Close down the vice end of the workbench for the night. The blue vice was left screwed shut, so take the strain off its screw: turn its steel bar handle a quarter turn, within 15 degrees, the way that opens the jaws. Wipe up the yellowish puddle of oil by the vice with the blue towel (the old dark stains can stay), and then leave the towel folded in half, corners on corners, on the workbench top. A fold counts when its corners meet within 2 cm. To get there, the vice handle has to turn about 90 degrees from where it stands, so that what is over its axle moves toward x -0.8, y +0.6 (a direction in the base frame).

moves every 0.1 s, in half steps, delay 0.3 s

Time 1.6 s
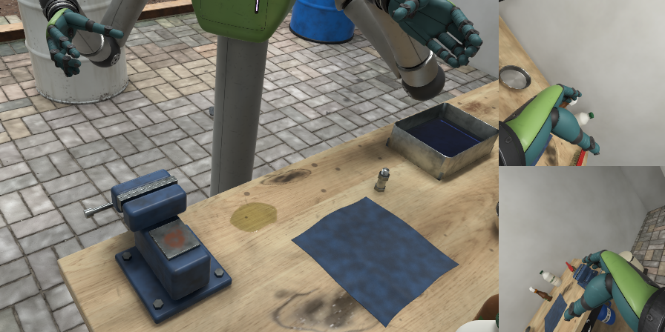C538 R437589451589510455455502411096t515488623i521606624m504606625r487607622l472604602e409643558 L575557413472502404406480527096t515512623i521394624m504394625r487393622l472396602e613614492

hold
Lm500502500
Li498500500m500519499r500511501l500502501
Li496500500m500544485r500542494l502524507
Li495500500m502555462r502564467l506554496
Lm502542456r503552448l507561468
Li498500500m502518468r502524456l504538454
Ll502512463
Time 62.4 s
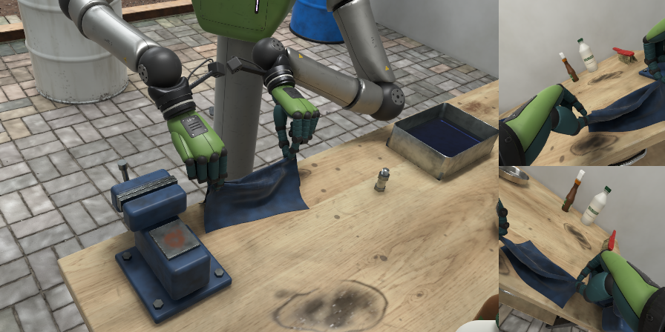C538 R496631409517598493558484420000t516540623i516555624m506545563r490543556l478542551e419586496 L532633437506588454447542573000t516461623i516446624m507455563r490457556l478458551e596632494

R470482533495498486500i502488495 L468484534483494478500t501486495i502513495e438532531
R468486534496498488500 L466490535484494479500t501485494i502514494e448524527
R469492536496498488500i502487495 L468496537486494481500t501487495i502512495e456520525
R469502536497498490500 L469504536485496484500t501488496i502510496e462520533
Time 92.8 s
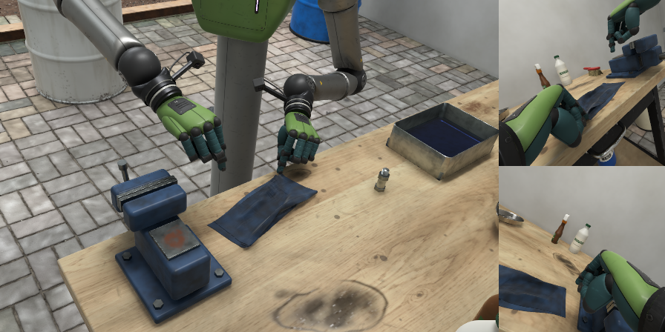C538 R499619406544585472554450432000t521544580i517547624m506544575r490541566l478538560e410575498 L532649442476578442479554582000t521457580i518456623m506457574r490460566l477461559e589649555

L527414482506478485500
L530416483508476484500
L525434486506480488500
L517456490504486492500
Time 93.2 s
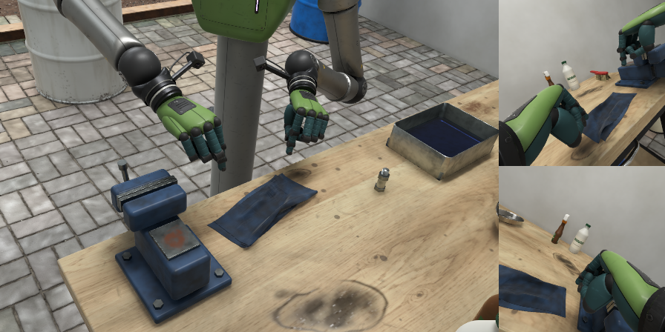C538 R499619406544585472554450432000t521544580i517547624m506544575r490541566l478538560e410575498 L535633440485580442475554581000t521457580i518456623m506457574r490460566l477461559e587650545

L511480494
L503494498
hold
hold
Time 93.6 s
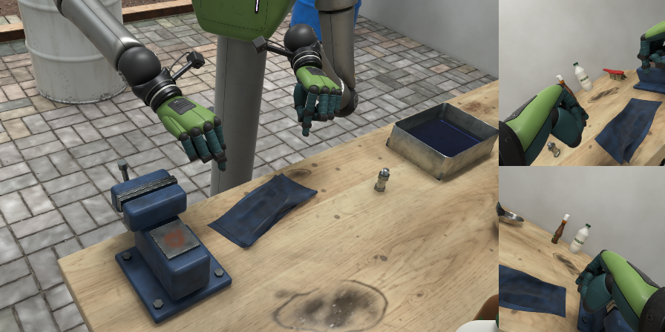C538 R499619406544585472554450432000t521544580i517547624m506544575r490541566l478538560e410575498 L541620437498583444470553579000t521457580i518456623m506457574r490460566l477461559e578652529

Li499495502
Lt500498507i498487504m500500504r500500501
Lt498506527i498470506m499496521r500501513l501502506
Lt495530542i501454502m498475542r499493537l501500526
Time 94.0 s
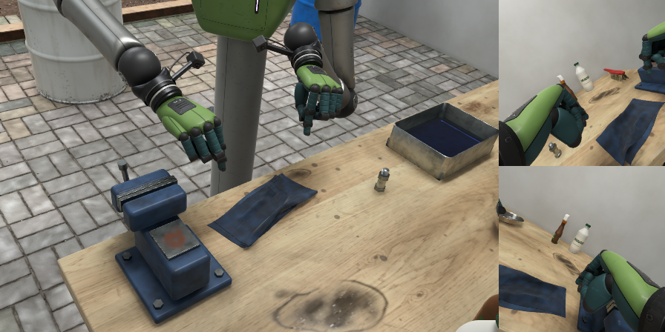C538 R499619406544585472554450432000t521544580i517547624m506544575r490541566l478538560e410575498 L541620437499583444470553579000t521457580i518456623m506457574r490460566l477461559e578652528

Lt494553534i503458499m498451544r498456553l497475546
Lt496547517i503471497m499443528r498439541l493440538
Lt498530501i502481495r499447518l493440518
Lt500512498i503490497m500480500r500475501l497459496
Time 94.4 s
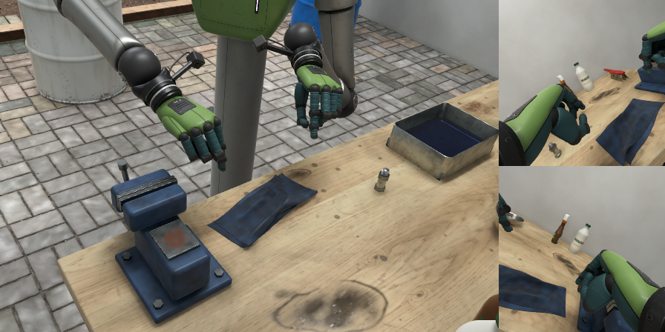C538 R499619406544585472554450432000t521544580i517547624m506544575r490541566l478538560e410575498 L541620437499583444470553579023t518471616i517420629m505446608r489460593l479464577e578652528

Lr500486498l501486495
Lm500497500l501494496
Rt500500501i500501501
Rt499500510i499512503m500500506r500499502 Ll500497498
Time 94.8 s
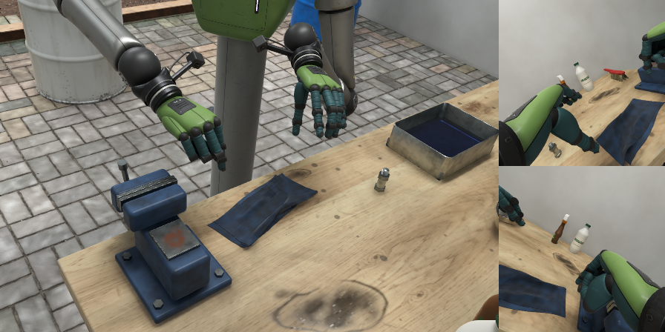C538 R499619406544585472554450432000t521544580i517547624m506544575r490541566l478538560e410575498 L541620437499583444470553579096t515511623i520398625m504395625r488400623l471401605e578652528

Rt497488533i500530504m499506525r500499518l501498508
Rt495462543i502548502m498531545r498515544l500504531
Rt495449532i503547498m498556543r498547553l496532547 Li500497499
Rt497456511i502529496m499551524r498560536l496565533
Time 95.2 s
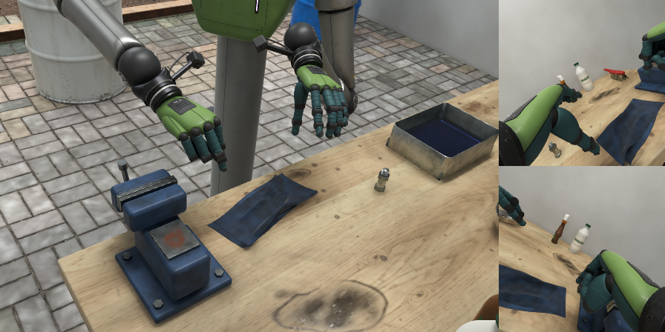C538 R499619406544585472554450432000t521544586i517552626m506543578r490540567l478538560e410575498 L541620437499583444470553579096t515512623i521397625m504393625r488393622l472396602e578652528

Rt499476498i503516496m499531505r500547512l496556513
Rt500491497m500515499r500522499l496531497
Rt500496499r500513498l499511495
Rl499507496
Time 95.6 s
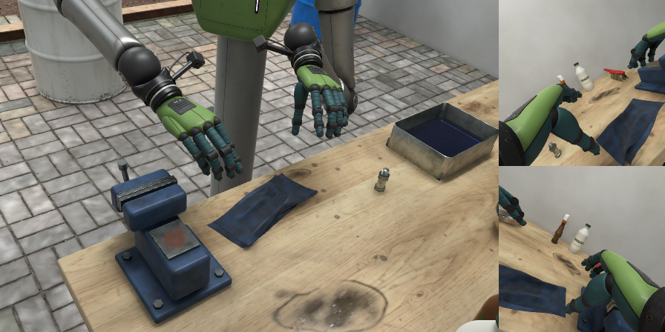C538 R499619406544585472554450432089t515493625i519599626m504596626r488588624l475583609e410575498 L541620437499583444470553579096t515512623i521396625m504393625r488393622l472396602e578652528

hold
Rr500501500
hold
hold
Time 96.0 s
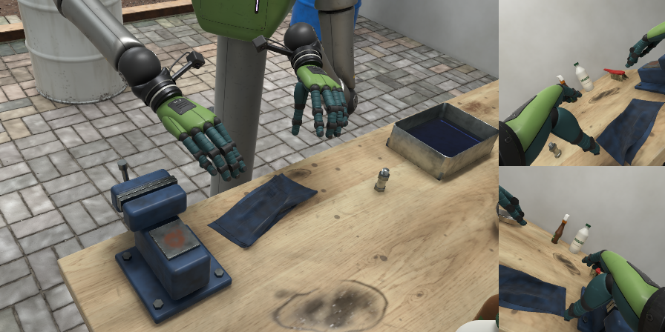C538 R499619406544585472554450432096t515487623i521605624m504606625r488607622l473600604e410575498 L541620437499583444470553579096t515512623i521396625m504393625r488393622l472396602e578652528

hold
hold
hold
hold
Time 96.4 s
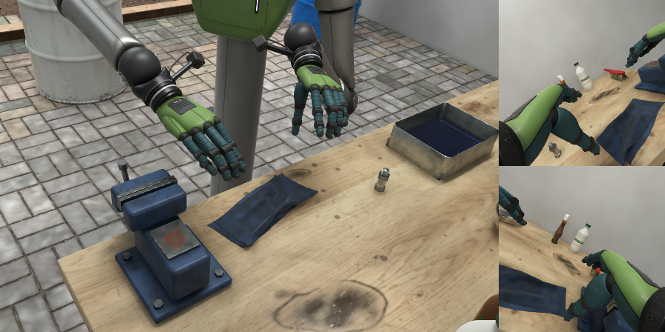C538 R499619406544585472554450432096t515488623i521605624m504606625r488607622l473601604e410575498 L541620437499583444470553579096t515512623i521396625m504393625r488393622l472396602e578652528

hold
hold
hold
hold
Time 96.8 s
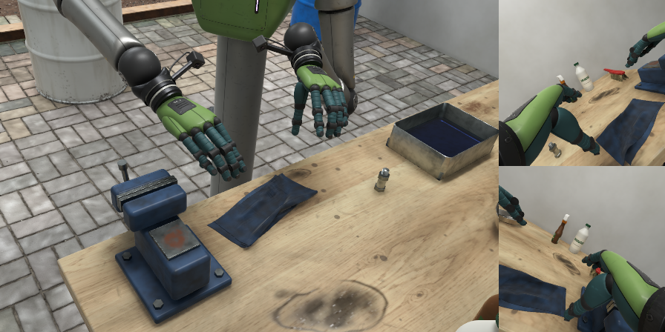C538 R499619406544585472554450432096t515488623i521605624m504606625r488607622l473601604e410575498 L541620437499583444470553579096t515512623i521396625m504393625r488393622l472396602e578652528

hold
hold
hold
hold
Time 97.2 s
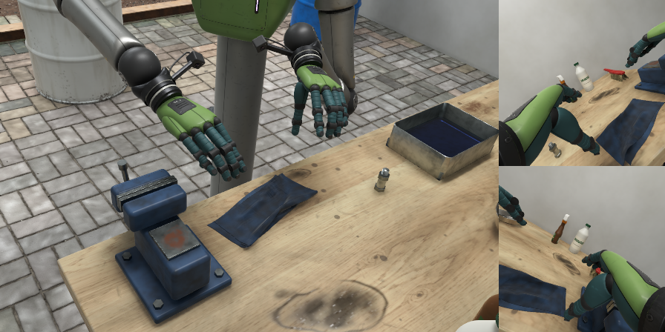C538 R499619406544585472554450432096t515488623i521605624m504606625r488607622l473601604e410575498 L541620437499583444470553579096t515512623i521396625m504393625r488393622l472396602e578652528

done
